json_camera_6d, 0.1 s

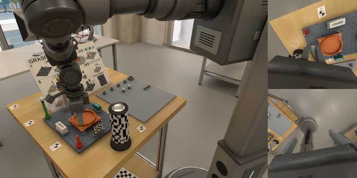R 501 -428 894, 1 85 53, 94 -18 28, 110. L -212 122 708, 1 85 53, -32 -50 81, 20. Base. Camera 601, -1 -85 -53
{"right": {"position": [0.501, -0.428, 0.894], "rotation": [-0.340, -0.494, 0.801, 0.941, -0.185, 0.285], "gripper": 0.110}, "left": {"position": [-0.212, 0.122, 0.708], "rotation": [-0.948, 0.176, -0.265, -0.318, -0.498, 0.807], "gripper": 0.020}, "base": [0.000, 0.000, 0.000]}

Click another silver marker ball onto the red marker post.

{"right": {"position": [0.501, -0.428, 0.895], "rotation": [-0.340, -0.495, 0.800, 0.941, -0.185, 0.285], "gripper": 0.110}, "left": {"position": [-0.220, 0.143, 0.681], "rotation": [-0.948, 0.175, -0.266, -0.319, -0.497, 0.807], "gripper": 0.001}, "base": [0.000, 0.000, 0.000]}
